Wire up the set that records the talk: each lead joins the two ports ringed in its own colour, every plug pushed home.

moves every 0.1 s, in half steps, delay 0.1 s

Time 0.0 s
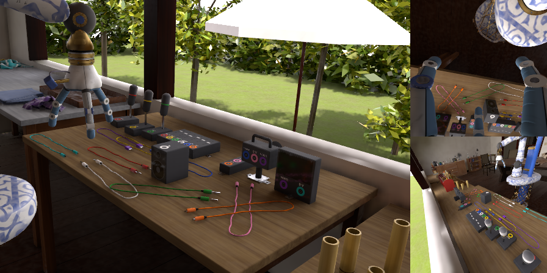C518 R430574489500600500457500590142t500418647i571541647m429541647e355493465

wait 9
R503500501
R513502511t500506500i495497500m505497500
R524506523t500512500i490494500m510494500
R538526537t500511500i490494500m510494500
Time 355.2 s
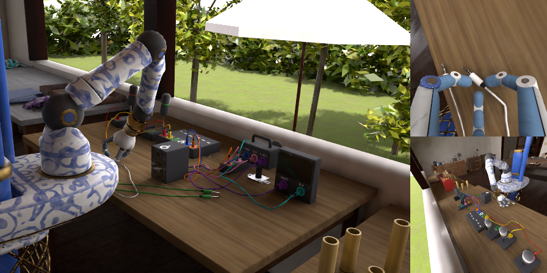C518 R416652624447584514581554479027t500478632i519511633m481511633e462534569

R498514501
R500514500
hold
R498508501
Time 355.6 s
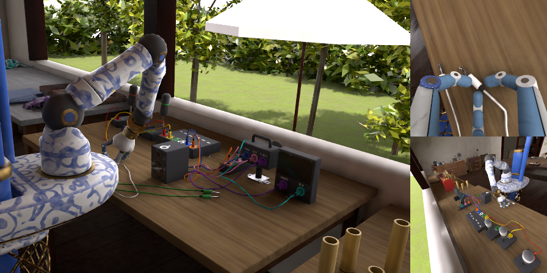C518 R416654624447584514581554479026t500478632i518509632m482508632e463535570

Ri500503501m500503501
Rm500504501
Ri501504502
R496506502501500502500i501505502m500505502
Rt500503501i498502502m502503502
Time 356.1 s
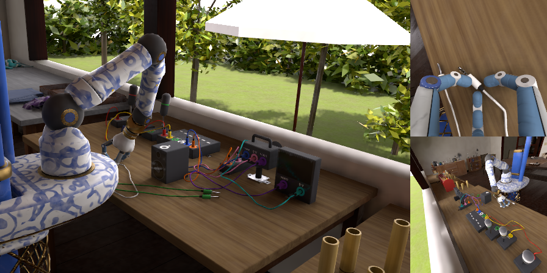C518 R415654624448584514582554479026t500478632i518509632m481509632e462535570

Rt500505500i496500501m504500501
Rt500505500i496499501
Rt500504500i496499501m505499501
Rt500499500i496499500m505499500
Ri495498500m505499500
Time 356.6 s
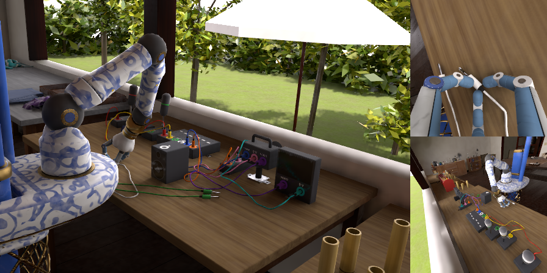C518 R415654624448584514581554479018t500482632i514507633m485507633e462535570

Ri495498500m505499500
Rm501502500
Ri495499500m500502500
Ri495498500
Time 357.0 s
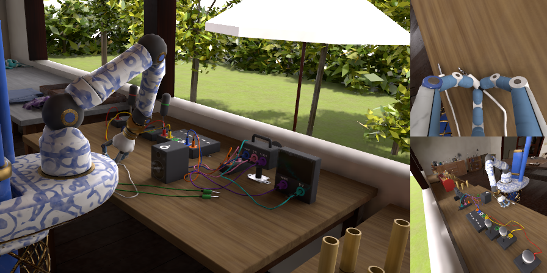C518 R415654624447584513581554479014t500481632i510505633m487505632e462535570

Rt500502500i498500499m504500499
Rt500504498i497499496m506499497
R497502499
R498492501t500503499i497499497
